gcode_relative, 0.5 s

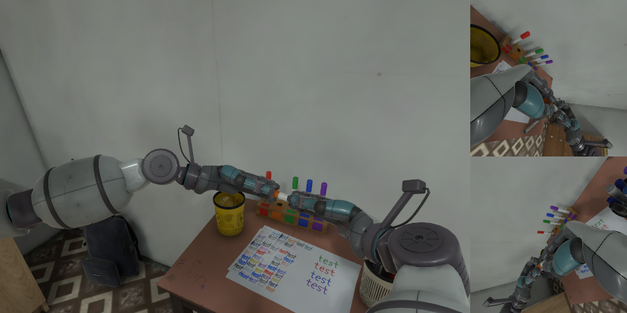R 625 -129 248, -12 99 1, 81 10 -58, 3, tips 22 44 153, 33 65 154, 9 70 155. L 616 -59 251, 12 -99 -1, -82 -10 57, 4, tips 22 -46 153, 34 -67 154, 8 -73 154. Base. Camera 182 -328 595, 68 58 -45, 64 -77 -2

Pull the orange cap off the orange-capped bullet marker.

T1 G91 G1 X1.4 Y-16.8 Z0.5 A0.0 B0.0 C0.0 S0.0
T2 G91 G1 X0.4 Y-0.1 Z0.1 A0.0 B0.0 C0.0 S0.0
T2 M100 (thumb) -0.9 2.2 0.9
T2 M100 (index) 0.1 -0.6 0.5
T2 M100 (middle) 0.2 -1.0 0.5
